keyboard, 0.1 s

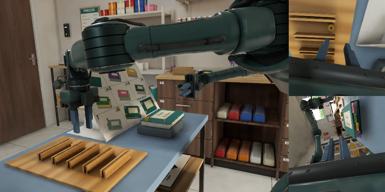R 158 206 991, -58 12 -81, 7 99 10, 14. L -200 247 697, 0 100 0, 61 0 79, 37. Base. Camera 322, -1 22 98, 100 3 0

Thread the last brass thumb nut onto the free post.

L> a10 f9 s1 q3
